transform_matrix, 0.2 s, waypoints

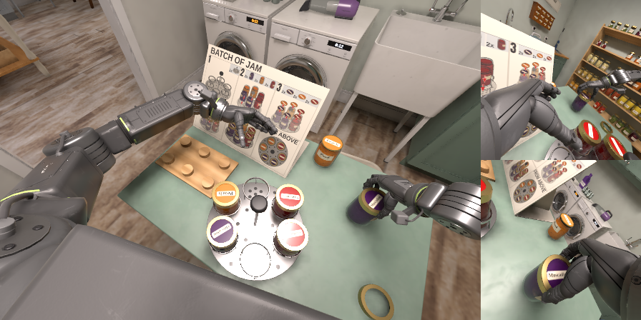R 433 -240 111, 0 0 -100, 94 35 0, 66, tips 13 -2 105, 18 75 105, 4 77 105, -10 72 102, -23 73 92. L 481 85 191, -62 -70 -35, -75 66 -1, 81, tips 12 10 103, 18 -89 104, 3 -89 105, -11 -90 102, -23 -85 87. Base. Camera 124 21 601, 54 17 -82, 30 -95 0
right matrix: -0.350 0.937 -0.005 0.433 0.937 0.350 0.004 -0.240 0.005 -0.003 -1.000 0.111; gripper: 0.066; thumb: 0.013 -0.002 0.105; index: 0.018 0.075 0.105; middle: 0.004 0.077 0.105; ring: -0.010 0.072 0.102; little: -0.023 0.073 0.092
left matrix: -0.234 -0.748 -0.620 0.481 -0.256 0.663 -0.703 0.085 0.938 -0.006 -0.347 0.191; gripper: 0.081; thumb: 0.012 0.010 0.103; index: 0.018 -0.089 0.104; middle: 0.003 -0.089 0.105; ring: -0.011 -0.090 0.102; little: -0.023 -0.085 0.087
base: 0.000 0.000 0.000

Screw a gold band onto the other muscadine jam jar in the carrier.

right matrix: -0.508 0.862 -0.003 0.430 0.862 0.508 -0.005 -0.230 -0.003 -0.005 -1.000 0.160; gripper: 0.051; thumb: 0.015 0.041 0.100; index: 0.017 0.045 0.100; middle: 0.003 0.066 0.104; ring: -0.010 0.064 0.102
left matrix: -0.235 -0.748 -0.620 0.481 -0.255 0.663 -0.704 0.085 0.938 -0.008 -0.347 0.192; index: 0.018 -0.088 0.105; ring: -0.011 -0.091 0.102; little: -0.024 -0.088 0.086
